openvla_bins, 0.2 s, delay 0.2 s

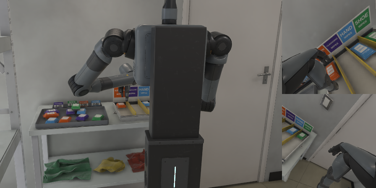R 386 -109 1549, -2 97 24, -10 -24 97, 96, tips 17 -13 122, 29 106 123, 6 107 125, -18 107 121. L -99 18 1677, -3 95 30, 25 29 -92, 72, tips 16 -2 123, 28 -91 125, 6 -92 125, -13 -40 67. Base. Camera 511, 2 -97 -24

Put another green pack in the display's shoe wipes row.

128 128 128 128 128 128 255 128 128 128 128 128 128 128 128 128 128 128 128 91 130 118 126 130 128 192 128 128 128 128 128 128 128 128 128 128 128 128 128 128 128
